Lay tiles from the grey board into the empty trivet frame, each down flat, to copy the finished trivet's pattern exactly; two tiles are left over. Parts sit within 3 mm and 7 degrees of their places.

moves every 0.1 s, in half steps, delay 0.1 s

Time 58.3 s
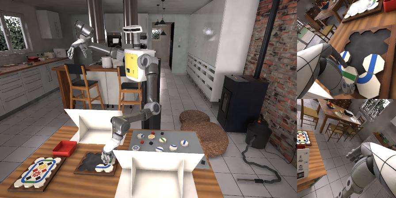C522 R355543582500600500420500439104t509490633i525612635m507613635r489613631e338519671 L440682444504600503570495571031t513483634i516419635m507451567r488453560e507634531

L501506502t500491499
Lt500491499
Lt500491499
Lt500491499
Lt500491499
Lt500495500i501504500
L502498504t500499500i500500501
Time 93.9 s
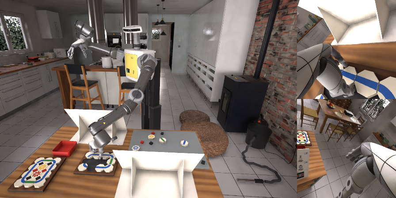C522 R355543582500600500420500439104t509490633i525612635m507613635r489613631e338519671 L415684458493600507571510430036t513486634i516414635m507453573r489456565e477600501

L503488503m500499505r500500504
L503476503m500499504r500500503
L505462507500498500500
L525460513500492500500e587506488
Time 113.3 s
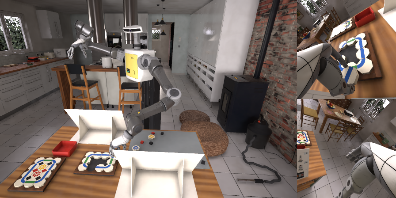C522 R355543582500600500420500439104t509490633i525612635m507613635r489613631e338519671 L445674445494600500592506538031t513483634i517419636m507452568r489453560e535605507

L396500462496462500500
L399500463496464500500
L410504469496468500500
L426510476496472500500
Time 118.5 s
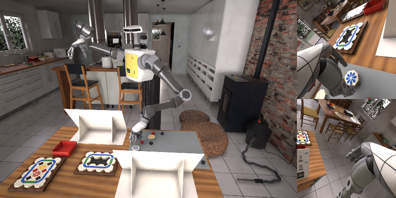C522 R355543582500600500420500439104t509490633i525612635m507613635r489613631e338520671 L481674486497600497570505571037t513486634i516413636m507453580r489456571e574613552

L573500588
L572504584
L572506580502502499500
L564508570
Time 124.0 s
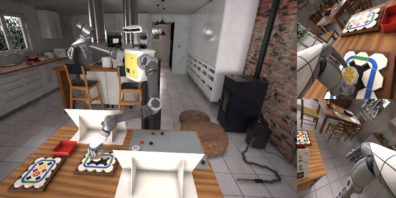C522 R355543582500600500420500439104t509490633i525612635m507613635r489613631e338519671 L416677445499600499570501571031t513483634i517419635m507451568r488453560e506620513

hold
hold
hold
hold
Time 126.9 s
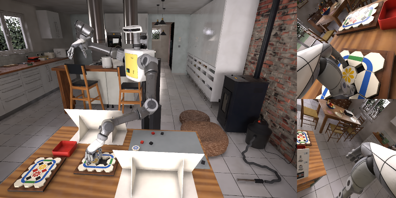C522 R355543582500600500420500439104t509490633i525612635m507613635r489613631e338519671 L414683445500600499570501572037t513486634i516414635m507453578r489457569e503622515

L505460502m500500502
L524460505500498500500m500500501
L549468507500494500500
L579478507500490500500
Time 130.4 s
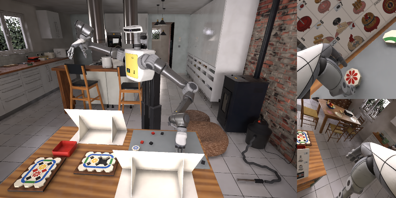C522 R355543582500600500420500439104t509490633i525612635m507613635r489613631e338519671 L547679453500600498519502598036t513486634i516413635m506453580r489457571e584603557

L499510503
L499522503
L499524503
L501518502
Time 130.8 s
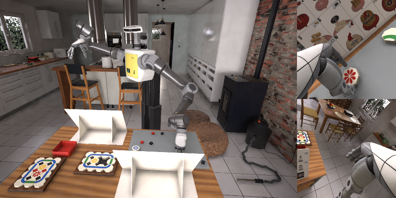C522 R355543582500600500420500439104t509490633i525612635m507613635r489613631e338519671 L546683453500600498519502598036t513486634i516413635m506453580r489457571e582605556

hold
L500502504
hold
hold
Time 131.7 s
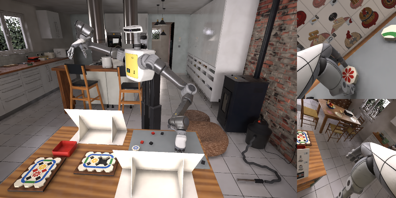C522 R355543582500600500420500439104t509490633i525612635m507613635r489613631e338519671 L546684453500600498519502598032t513483634i516418636m506453580r489457571e582606557

Lt500497499i501506499m500500499r500500499
L501494502t500495499i501510499m500500496r500500497
L499478503t500493499i501508499
L492460501500502500500t500490499i500509499m500500497r500500497e516472491
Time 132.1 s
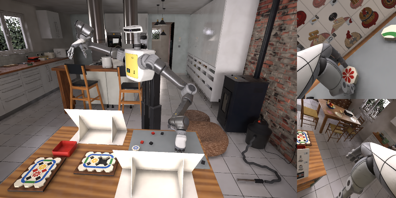C522 R355543582500600500420500439104t509490633i525612635m507613635r489613631e338520671 L546684453500600498519502598031t513483634i517419635m506453577r489456569e582605557

L461454500501506502500t500490499m500500497r500500497
L428456499500512500500t501490499m500500497r500500497
L402470495500514500500t501490499m500500497r500499497
L391484495500516500500t500490499m500500497r500499497
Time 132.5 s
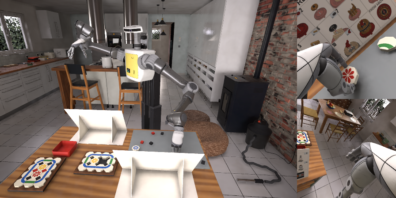C522 R355543582500600500420500439104t509490633i525612635m507613635r489613631e338520671 L536675453500600498525502597031t513483634i516419635m506453573r489456565e582603552

L385492496500516500500
L385494498500516500500t500491499m500500497r500499497
L386496500501516502500t500491499m501500497
L386496500499516503500t500491499m500499497r500499498
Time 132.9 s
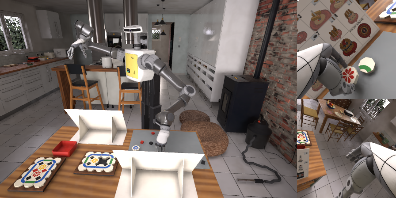C522 R355543581500600500420500439104t509490633i525612635m507613635r489613631e338519671 L511674451500600499536501593031t513483634i516419636m507453570r489455561e573608543

L385496498498516501500t500491499r500499499
L385496498500516500500t500491499
L387496497500518500500t500491499
L387496497501518502500t500491499
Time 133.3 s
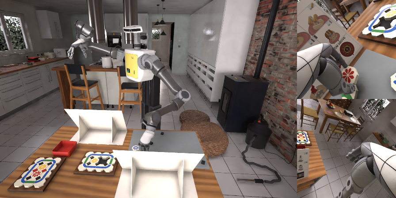C522 R355543582500600500420500439104t509490633i525612635m507613635r489613631e338519671 L486674451500600498547502588031t513483634i516419636m507452568r489454560e560614533

L387496495501516502500t500491499
L386496493498516501500t500491499
L386494493498516501500t500491499
L388496492500516500500t500491499
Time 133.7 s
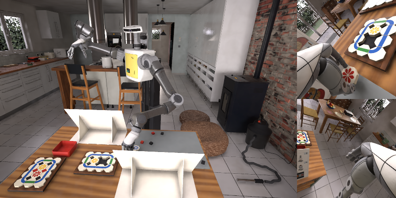C522 R355543582500600500420500439104t509490633i525612635m507613635r489613631e338519671 L461675449500600498558502582031t513483634i516419636m507452568r489454560e544618524

L389498490501516502500t500491499
L392498488499516503500t500491499
L406502489498514501500t500491499
L422508491498510501500t499491499
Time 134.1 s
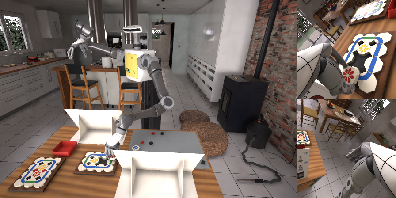C522 R355543582500600500420500439104t509490633i525612635m507613635r489613631e338519671 L438675446499600499567501574031t513483634i516419636m507452568r489454560e526619516

L447514495501506502500t499491499
L470516496499504503500t499491499
L487510499498502501500t499491499
Lt499491499
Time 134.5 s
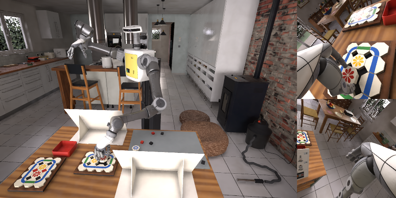C522 R355543582500600500420500439104t509490633i525612635m507613635r489613631e338519671 L427679444499600499570502571031t513483634i516419636m507452568r489454560e517620515

Lt499491499
Lt499491499
Lt499491499
L501502502498502501500t499491499
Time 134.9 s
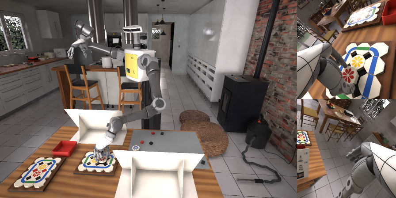C522 R355543582500600500420500439104t509490633i525612635m507613635r489613631e338519671 L427679445499600499570502571031t513483634i516419636m507452568r489454560e517620515

L502508504497502499500t499491499
L502514504t499491499
L502516504t499491499
L501514502t499491499
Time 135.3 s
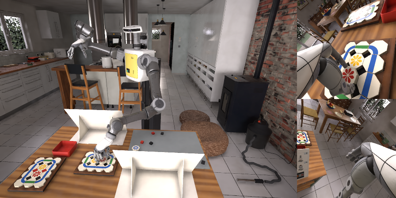C522 R355543582500600500420500439104t509490633i525612635m507613635r489613631e338519671 L427682444499600498571502571031t513483634i516419636m507452568r489454560e516621516

L499510503t499491499i502509499
L499504503t499491499
Lt499491499
Lt499491499
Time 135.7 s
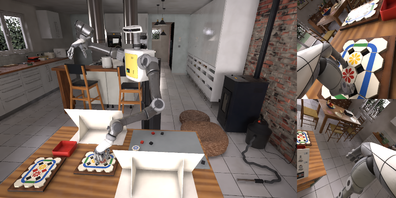C522 R355543582500600500420500439104t509490633i525612635m507613635r489613631e338519671 L427684444499600498571502571031t513483634i517419636m507452568r489454560e516622516

Lt499491499
L502498504t499493499i500507499
Lt500498500i500502500
Lt500501500i500499500
hold
Lt500501500i500499500
Lt500501500
Lt499503500i500497500
hold
Li500497500m500501502r500501502
Lt500499500i500498500m500501506r500501505
L501496502m500502508r500501506
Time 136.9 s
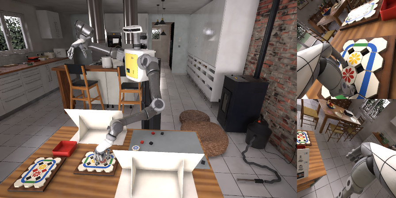C522 R355543582500600500420500439104t509490633i525612635m507613635r489613631e338519671 L427684445499600498571502571038t512487634i517414636m507452569r489454561e516622516

L502494504m500501508r500501506
L502488504i499500500m500500506r500501505
L502474504m500499504r500501504e504488489
L504464505r500501503
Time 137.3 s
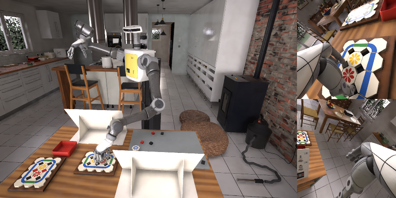C522 R355543582500600500420500439104t509490633i525612635m507613635r489613631e338519671 L427682445499600498571502571036t513486634i516413636m507453579r489456569e517621515

L516466512
L528478518
L522488515
hold
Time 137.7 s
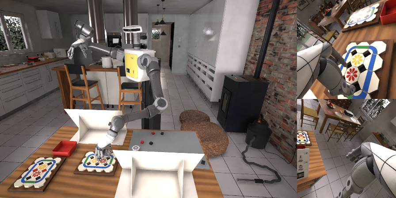C522 R355543582500600500420500439104t509490633i525612635m507613635r489613631e338519671 L431677447499600497571502571037t513486634i516413636m507453580r489457571e523620516

hold
L499498503
Li500499500
Lt500502500i500496500
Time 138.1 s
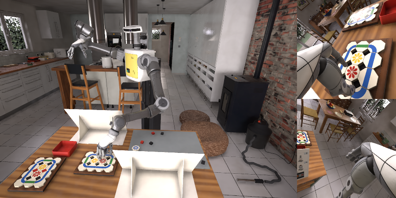C522 R355543582500600500420500439104t509490633i525612635m507613635r489613631e338519671 L431677447499600498571502571037t513486634i516413636m507453580r489457571e523620515

Lt498510501i500488501
Lt497518500i500481500
Lt497520499i501482499
Lt498514498i501488498
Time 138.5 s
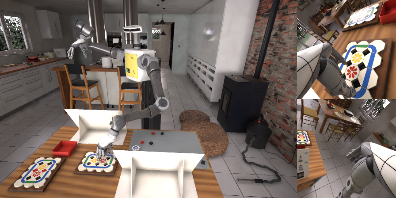C522 R355543582500600500420500439104t509490633i525612635m507613635r489613631e338519671 L431677447499600498571502571059t510500635i516396636m507453580r489457571e523620515

hold
hold
hold
hold
hold
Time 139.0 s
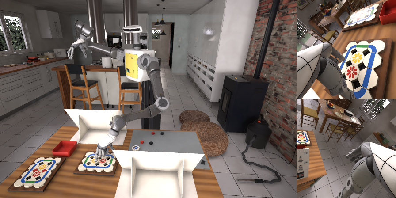C522 R355543582500600500420500439104t509490633i525612635m507613635r489613631e338519671 L431677447499600498571502571073t509510633i517388634m507453580r489457571e523620515

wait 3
L523498507500498500500t500497501i499505501
L548498516501496502500t501493501i499509501
L574500529502496505500t502490501i500511501
L589500540504496505500t502490500i500510500
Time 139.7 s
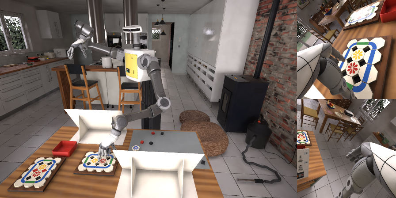C522 R355543582500600500420500439104t509490633i525612635m507613635r489613631e338519671 L438677449498600498569502572064t510505634i516396636m507453580r489457571e532620519

L598500549504494505500t501491499i500510498
L597500556505492507500t502491497i500510494
L594500561505492507500t502491494i500510491
L591500567504494505500t502491492i500509491
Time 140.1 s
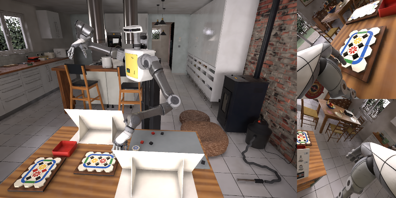C522 R355543582500600500420500439104t509490633i525612635m507613635r489613631e338519671 L458677459494600501566503575044t512491632i516410631m507453580r489457571e553618530

L590500570504494505500t502491491i500509494
L588498571504494505500t502490494i501509497
L590498572504492505500t502491497i501510499
L590500570504492505500t501493499i500505500
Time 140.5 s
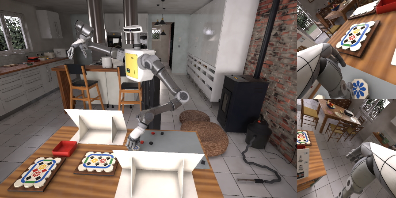C522 R355543582500600500420500439104t509490633i525612635m507613635r489613631e338519671 L477677474490599503562504578025t515479623i517423623m507453580r489457571e570614547

L591502567505494507500i501504500
L588504562505494507500t500496500i500502500
L581508550504494505500t499504500i500503500
L569512538503496503500t500500499i501505499m500500499r500500499
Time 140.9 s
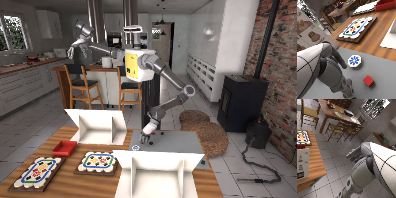C522 R355543582500600500420500439104t509490633i525612635m507613635r489613631e338519671 L496677487485599505557504582017t516473622i518428624m507453580r489457571e583606563

L549516527503498503500t500497500i500501500m500500501r500500501
L531518517501498502500t500496500i500501500m500500501r500499500
L517512508500498500500t500494500i500503499m500500498r500499498
Lt500499500i499498500m500499500r499500500
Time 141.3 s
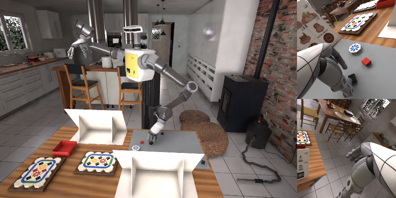C522 R355543582500600500420500439104t509490633i525612635m507613635r489613631e338519671 L506681492483598506556504583015t516472622i518430624m507453580r489456571e587603568

Lt500499500i500498500m500500501r500501501
hold
L497498503
L492508508500502500500
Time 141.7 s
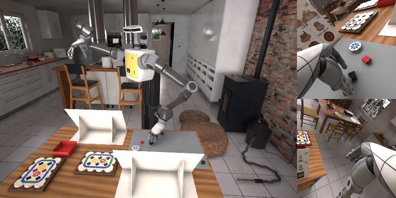C522 R355543582500600500420500439104t509490633i525612635m507613635r489613631e338519671 L506681492484598507556504583014t516470622i518428623m507453580r489457571e587604568

L490518511500504500500
L493518510
L498514505
L501508502
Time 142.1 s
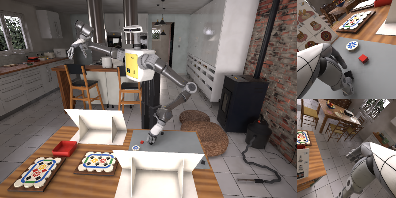C522 R355543582500600500420500439104t509490633i525612635m507613635r489613631e338519671 L504685493484598507557503582014t516470622i518428623m507453580r489457571e585606569

hold
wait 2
Lt501497500i500503500
Lt501496500i500504500
Lt501496500i500504500
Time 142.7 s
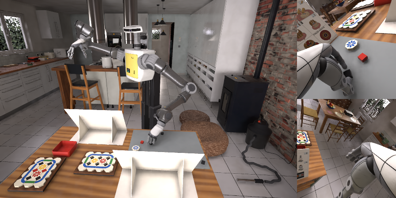C522 R355543582500600500420500439104t509490633i525612635m507613635r489613631e338519671 L504686493484598507557503582011t516469622i518430623m507453580r489457571e585606569

Lt501496500i501505500
Lt501496500
Lt501496500i501505500
Lt500499499i500502499
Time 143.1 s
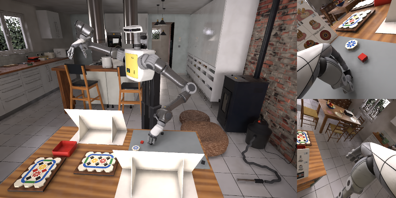C522 R355543582500600500420500439104t509490633i525612635m507613635r489613631e338519671 L504686493484598507557504582005t517465622i519434624m507453580r489457571e585606569

Lt500495498i500505497m500500498r500499498
Lt501491497i501509495m500500496r500500497
Lt501490497r500500497
L499488503t501490497i502510496m500500497r500500497
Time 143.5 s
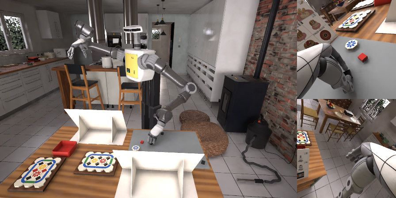C522 R355543582500600500420500439104t509490633i525612635m507613635r489613631e338519671 L504686493484598507557503582006t517465622i518434624m507453577r489457569e585606569

L499470503t501490497m500500497r500500497
L485458491500502500500t501490497m500500497r500500497
L461456471501504502500t501490497m500500497r500500497
L437464451501504502500t501490496m500500497r500499497
